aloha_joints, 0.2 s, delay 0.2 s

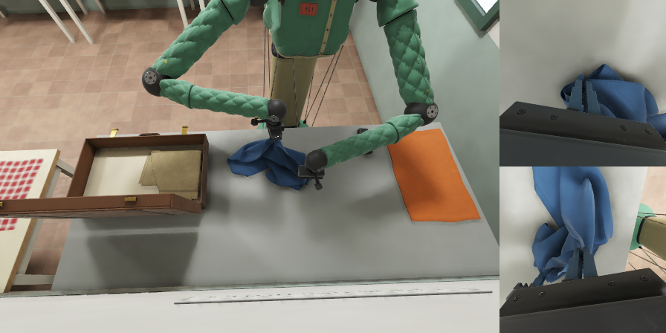R joints 52 54 -80 133 59 -89 156, 503 -183 956, 0 0 -100, -98 -18 0, 5. L joints 51 25 -79 99 54 -88 67, 670 -20 842, 0 0 -100, -5 -100 0, 5. Torso joints 857. Base. Camera 1096 -283 1894, -44 -1 -90, 2 100 -2
[0.886, 0.443, -1.379, 1.722, 0.940, -1.534, 1.173, 0.05, 0.899, 0.943, -1.391, 2.313, 1.022, -1.555, 2.730, 0.05, 0.857, 0.000, 0.000, 0.000]

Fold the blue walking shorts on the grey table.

[0.910, 0.475, -1.320, 1.803, 0.982, -1.618, 1.328, 0.00, 0.941, 0.987, -1.376, 2.307, 1.085, -1.537, 2.671, 0.00, 0.858, 0.000, 0.000, 0.000]
